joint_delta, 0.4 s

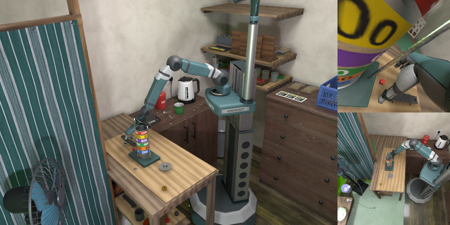R joints -6 59 92 -8 -5, 683 80 76, 1 -5 -100, 98 17 0, 65, tips 15 -7 124, 15 101 125, 6 44 74. Torso joints 792. Base. Camera 659 1692 1116, -13 -88 -46, -98 17 -5

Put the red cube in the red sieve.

R500511494494500471t501522500i500478501m500500500 B500500500
